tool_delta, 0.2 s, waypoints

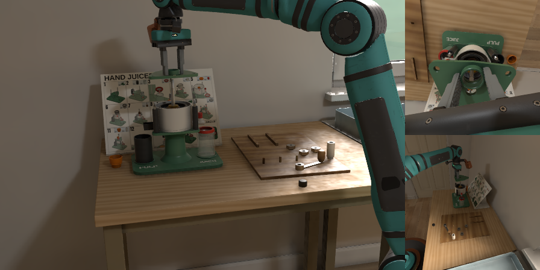R -95 193 1337, 0 100 0, -88 0 -48, 39. Camera 505, -1 29 96, 100 3 0

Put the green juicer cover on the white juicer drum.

R500500528500500500488
